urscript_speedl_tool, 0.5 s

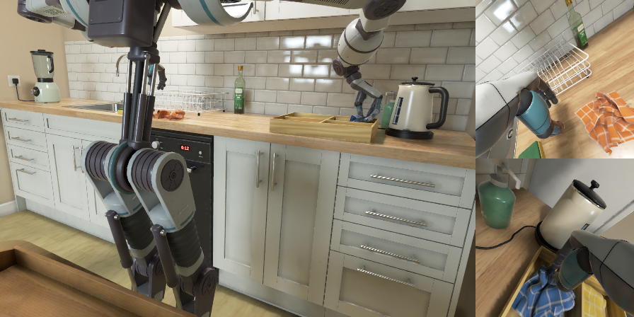R 566 153 1343, -3 100 1, 88 3 -48, 0, tips 22 40 153, 31 59 154, 6 59 153. L -442 56 1722, -1 100 0, -47 0 -88, 45, tips 22 -25 153, 30 -91 154, 5 -91 155. Base. Camera 1128, 1 25 97, 100 -3 0

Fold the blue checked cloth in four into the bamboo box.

speedl(in_tool([0.000, -0.019, 0.031, 0.00, 0.00, 0.00]), a=5) # right
rq_move(255) # right
set_thumb([0.000, 0.000, 0.000]) # right
set_index([0.000, 0.000, 0.000]) # right
set_middle([0.000, 0.000, 0.000]) # right
speedl(in_tool([0.000, 0.000, 0.000, 0.00, 0.00, 0.00]), a=5) # left
rq_move(157) # left
set_thumb([0.000, 0.000, 0.000]) # left
set_index([0.000, 0.000, 0.000]) # left
set_middle([0.000, 0.000, 0.000]) # left
set_base([0.000, 0.000, 0.000])
